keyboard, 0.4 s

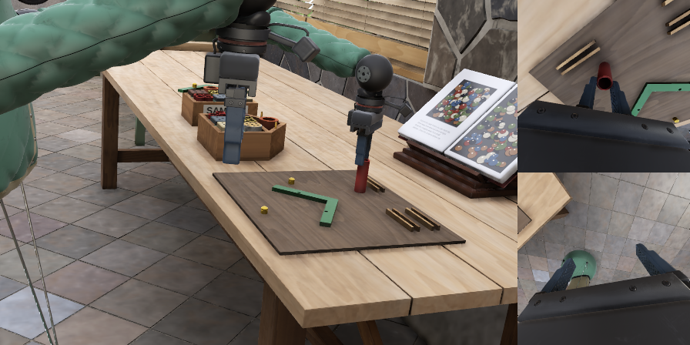R -12 234 867, 0 100 0, -1 0 -100, 110. L 291 438 1573, 0 100 0, -44 0 -90, 26. Camera 1310, 3 30 95, 100 -9 0

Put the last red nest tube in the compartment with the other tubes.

L> a10 r50 w10 x6
